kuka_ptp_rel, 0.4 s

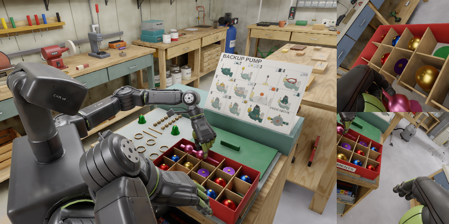R joints 144 78 -72 142 -59 108 -110, 218 -260 1124, 0 0 -100, 100 0 0, 96, tips 15 -12 123, 21 106 124, 4 106 125, -13 107 122, -28 104 102. L joints 91 28 -85 76 116 -70 -54, 525 46 941, 6 -1 -100, 13 99 0, 21, tips 15 -23 124, 15 -72 125, 7 -45 62, -11 -43 56, -22 -42 51. Torso joints 344. Base. Camera 72 -526 1531, 41 77 -48, 87 -49 -3

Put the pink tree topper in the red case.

L: PTP_REL {A1 -1.61, A2 0.15, A3 -2.00, A4 0.31, A5 -0.21, A6 2.75, A7 -1.36}
L: GRIP(5.3)
